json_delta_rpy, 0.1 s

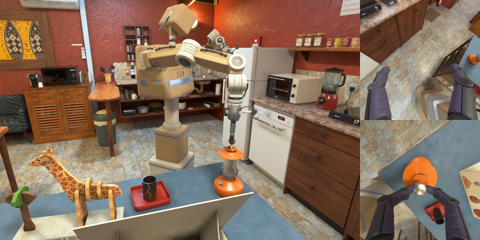R 504 -416 249, 0 0 -100, 18 -98 0, 21, tips 0 -19 145, 0 18 146. L 364 330 472, 65 -20 -73, -10 -98 18, 126, tips 0 75 146, 0 -74 147. Base. Camera 669 -1259 614, -41 86 -32, 90 43 0

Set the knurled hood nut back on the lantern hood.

{"right": {"position": {"x": -0.3, "y": 0.2, "z": -2.5}, "grip": 0.05}}
